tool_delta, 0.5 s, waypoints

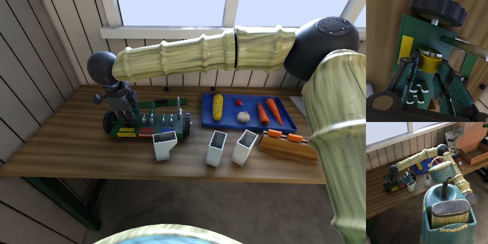R -202 401 482, 1 95 31, 2 -31 95, 35. Base. Camera 495, 0 67 74, 100 0 0

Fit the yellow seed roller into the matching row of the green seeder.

R500496512500500502492 B500500499
